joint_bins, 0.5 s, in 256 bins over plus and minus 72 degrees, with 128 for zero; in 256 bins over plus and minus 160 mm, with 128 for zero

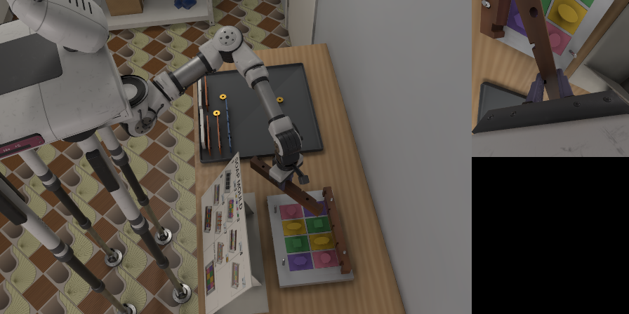R joints -16 107 104 110 78 72 -24, 618 -280 131, 0 0 -100, -91 -42 0, 26. Torso joints 684. Base. Camera 279 -918 1336, 16 55 -82, 93 -37 -7

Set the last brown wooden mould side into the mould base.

144 125 126 123 129 131 152 39 128 128 128 128
